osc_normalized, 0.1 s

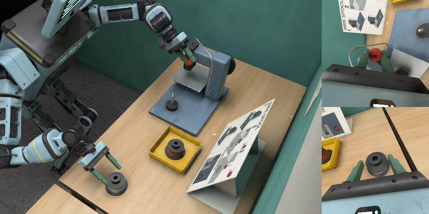R 622 -385 74, 82 -11 -57, -14 -99 0, 70. L 708 157 273, 77 -12 -63, -60 19 -77, 34. Base. Camera 1027 -905 1164, -26 62 -74, 90 43 4

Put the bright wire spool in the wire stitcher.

[0.037, -0.007, -0.023, 0.000, 0.000, 0.000, -0.27, 0.000, 0.000, 0.000, 0.000, 0.000, 0.000, 1.00, 0.000, 0.000, 0.000]
